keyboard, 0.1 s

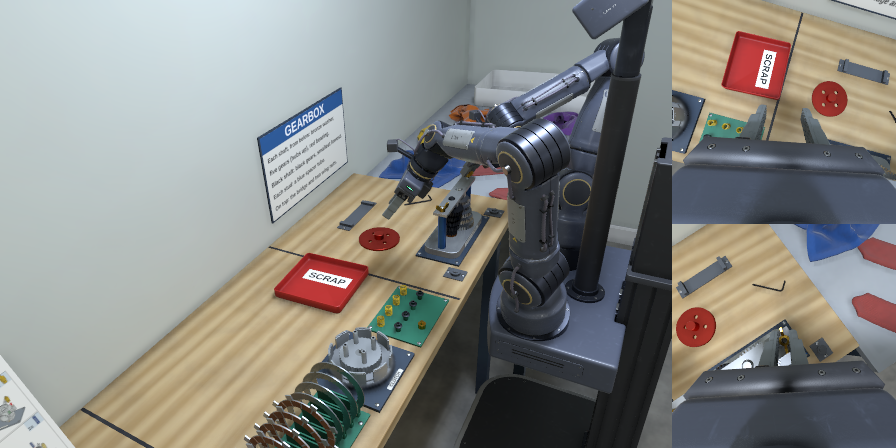R 318 695 1392, -28 83 48, 86 0 50, 14. L 79 655 1144, -53 83 19, 34 0 94, 50. Base. Camera 860, -4 52 86, 100 9 0

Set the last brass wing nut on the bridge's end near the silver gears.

R> x14
